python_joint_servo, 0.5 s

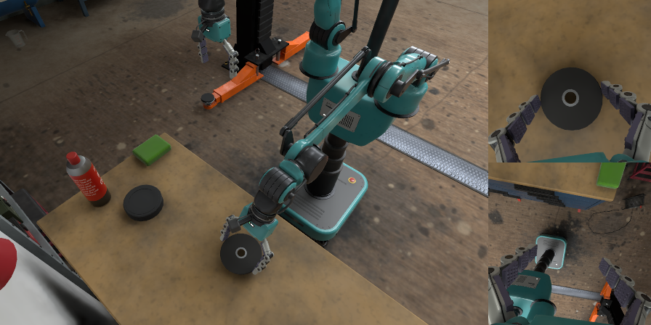R joints 11 18 94 3 90 -9, 558 -270 262, 0 5 -100, -5 -100 -5, 116. L joints -4 70 102 3 64 -2, 897 113 27, 44 -7 -90, -9 -100 4, 113. Torso joints 262. Camera 1133 321 829, -48 -40 -78, -65 76 1
right.servo_j([0.196, 0.308, 1.649, 0.045, 1.579, -0.151])
right.gripper.move(0.116)
left.servo_j([-0.063, 1.227, 1.780, 0.047, 1.111, -0.026])
left.gripper.move(0.113)
torso.move(0.262)

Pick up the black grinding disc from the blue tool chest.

right.servo_j([0.222, 0.477, 1.622, 0.300, 1.596, 0.081])
left.servo_j([0.003, 1.078, 1.888, 0.517, 1.032, -0.282])
left.gripper.move(0.101)
